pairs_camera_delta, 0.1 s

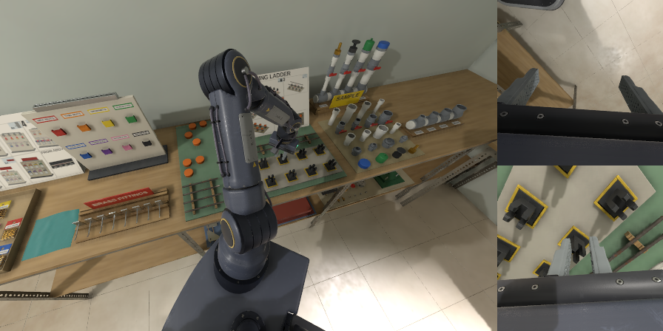R 144 -45 839, 1 51 86, -89 -40 24, 24. L -463 494 239, 0 58 81, -41 74 -53, 110. Base. Head -66 54. Camera 745, 0 -58 -81

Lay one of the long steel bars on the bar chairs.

R: position x=+12 y=-21 z=+16 rotation rx=-0.8 ry=+4.9 rz=+8.1 | L: position x=+0 y=+0 z=+0 | base forward=+0 left=+0 turn_left=+0.0
